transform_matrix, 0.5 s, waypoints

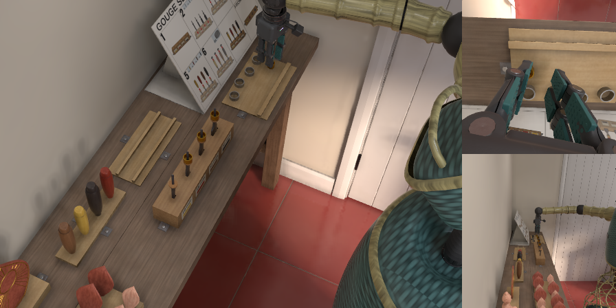R 839 -410 75, -1 0 -100, -12 99 0, 30. Base. Camera -61 630 1497, 41 -41 -81, -68 -74 3
matrix: -0.992 -0.124 -0.007 0.839 -0.124 0.992 -0.001 -0.410 0.007 0.000 -1.000 0.075; gripper: 0.030
base: 0.000 0.000 0.000

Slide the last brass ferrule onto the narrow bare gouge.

matrix: -0.992 -0.123 -0.001 0.848 -0.123 0.992 -0.006 -0.434 0.002 -0.006 -1.000 0.064
